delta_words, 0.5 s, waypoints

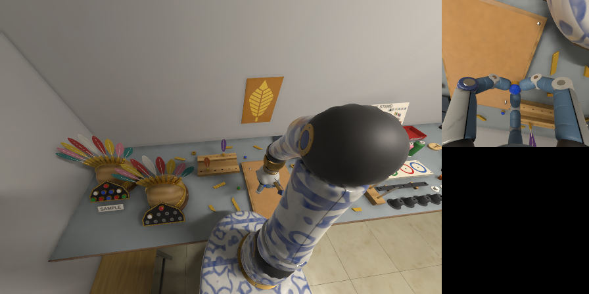R 196 634 323, 2 100 1, -99 1 15, 16, tips 0 -17 132, 14 8 131, -13 8 131. Base. Camera 1609, 0 74 67, 100 0 0

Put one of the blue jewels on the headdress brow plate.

R left 192 up 21 near 10 tipaway 1 tipleft 1 close 14t500504497i493496495m507496495 B500500500
